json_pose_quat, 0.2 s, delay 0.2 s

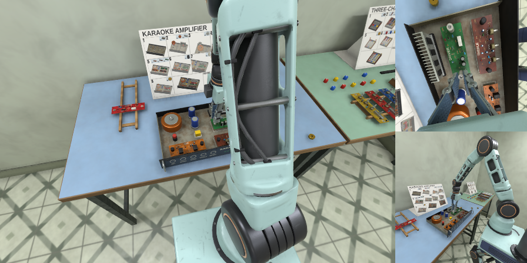R 454 -52 76, 1 1 -100, -100 -8 -1, 14. Base. Camera -8 120 644, 58 -12 -81, -21 -98 0
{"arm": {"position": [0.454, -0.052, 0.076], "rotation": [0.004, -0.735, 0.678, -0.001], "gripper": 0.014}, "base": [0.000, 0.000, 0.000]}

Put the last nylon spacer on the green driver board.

{"arm": {"position": [0.454, -0.052, 0.065], "gripper": 0.000}}
